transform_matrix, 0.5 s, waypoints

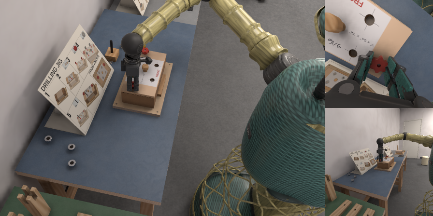R 683 -245 134, 0 0 -100, -13 99 0, 38. Base. Camera 560 636 1115, -2 -61 -79, -99 -7 7
matrix: -0.992 -0.129 -0.004 0.683 -0.129 0.992 -0.004 -0.245 0.004 -0.003 -1.000 0.134; gripper: 0.038
base: 0.000 0.000 0.000

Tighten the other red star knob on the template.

matrix: -0.925 0.381 -0.004 0.683 0.381 0.925 0.002 -0.245 0.005 0.000 -1.000 0.134; gripper: 0.028
